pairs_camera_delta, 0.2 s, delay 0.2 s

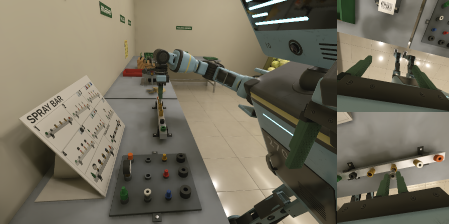R -44 -91 924, -3 91 42, -11 -42 90, 19. L 187 94 183, -3 91 42, -10 -42 90, 110. Base. Camera 1303, 4 -91 -42

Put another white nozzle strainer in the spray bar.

R: position x=+0 y=+2 z=+4 rotation rx=+0.2 ry=+0.1 rz=+0.1 grip=-4 | L: position x=+0 y=+0 z=+0 | base forward=+0 left=+0 turn_left=+0.0
